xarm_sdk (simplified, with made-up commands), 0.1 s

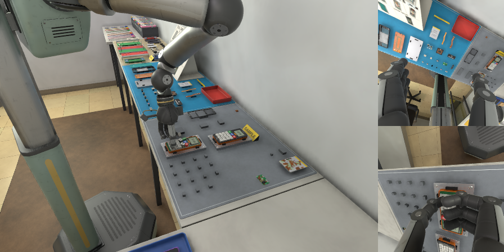R 257 -339 45, -11 -32 -94, 32 88 -34, 0, tips 0 1 145, 23 11 108, 0 11 108, -23 11 108. L 595 52 430, 0 0 -100, 0 -100 0, 126, tips 0 76 145, 23 -74 147, 0 -74 147, -23 -74 147. Base. Camera -113 -866 557, 54 63 -56, 76 -65 0
right.set_servo_cartesian([256.5, -338.5, 44.7, -160.1, 0.2, 160.3])
right.set_gripper_position(0)
right.move_thumb(0.0, 0.6, 144.8)
right.move_index(23.0, 10.6, 108.2)
right.move_middle(0.0, 11.4, 108.1)
right.move_ring(-23.0, 11.1, 108.2)
left.set_servo_cartesian([594.9, 51.7, 429.9, -179.9, 0.1, 0.0])
left.set_gripper_position(850)
left.move_thumb(0.0, 75.7, 144.9)
left.move_index(23.0, -74.0, 146.6)
left.move_middle(0.0, -74.0, 146.6)
left.move_ring(-23.0, -74.0, 146.6)
base.move(0.0, 0.0, 0.0)

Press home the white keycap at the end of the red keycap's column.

right.set_servo_cartesian([255.7, -337.0, 30.2, -160.3, 0.1, 160.3])
right.move_thumb(0.0, 0.5, 145.6)
right.move_index(23.0, 10.7, 108.1)
right.move_middle(0.0, 11.3, 108.0)
right.move_ring(-23.0, 11.0, 107.8)
left.set_servo_cartesian([594.6, 52.5, 429.6, -180.0, 0.1, 0.0])
base.move(0.0, -0.1, 0.0)
